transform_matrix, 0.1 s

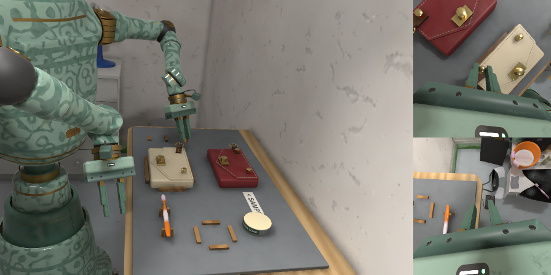R 446 -197 886, 42 -35 -84, -64 -77 0, 27. L 397 297 879, 41 -19 -89, -42 -91 0, 17. Base. Camera 837 -743 1396, -30 86 -41, 92 37 12
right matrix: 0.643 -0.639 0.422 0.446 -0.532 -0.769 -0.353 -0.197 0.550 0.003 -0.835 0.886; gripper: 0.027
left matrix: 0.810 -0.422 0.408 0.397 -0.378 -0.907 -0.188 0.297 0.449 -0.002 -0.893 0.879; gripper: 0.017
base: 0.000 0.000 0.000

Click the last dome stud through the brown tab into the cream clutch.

left matrix: 0.800 -0.444 0.403 0.379 -0.399 -0.896 -0.196 0.286 0.448 -0.003 -0.894 0.859; gripper: 0.000
